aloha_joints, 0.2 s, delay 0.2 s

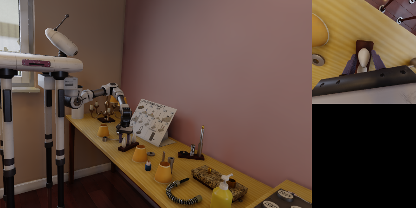R joints -17 103 104 126 88 71 -146, 522 -270 65, 1 -1 -100, -63 78 -1, 44. Torso joints 666. Base. Camera -237 -1476 637, 64 75 -19, 77 -63 9
[-0.292, 1.801, 1.813, 2.196, 1.528, 1.236, -2.552, 0.40, 0.666, 0.000, 0.000, 0.000]

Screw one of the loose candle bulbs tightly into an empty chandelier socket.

[-0.277, 1.774, 1.859, 2.188, 1.578, 1.213, -2.566, 0.40, 0.667, 0.000, 0.000, 0.000]
